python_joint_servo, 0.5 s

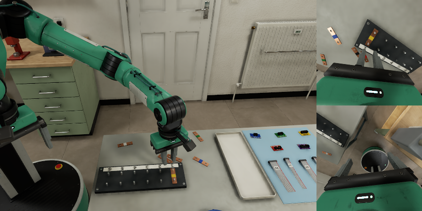R joints 70 12 -65 97 -109 112 -103, 546 17 222, 0 0 -100, 0 -100 0, 110. L joints 58 32 -51 60 56 -93 -6, 734 353 58, 0 0 -100, -41 -91 0, 23. Torso joints 672. Camera 1023 -22 621, -54 61 -58, 75 66 -1
right.servo_j([1.215, 0.213, -1.136, 1.691, -1.900, 1.946, -1.804])
right.gripper.move(0.110)
left.servo_j([1.015, 0.559, -0.888, 1.052, 0.986, -1.621, -0.108])
left.gripper.move(0.023)
torso.move(0.672)

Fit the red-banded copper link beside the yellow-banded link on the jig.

right.servo_j([1.215, 0.213, -1.136, 1.689, -1.900, 1.946, -1.806])
left.servo_j([0.867, 0.678, -0.793, 1.275, 0.980, -1.656, 0.331])
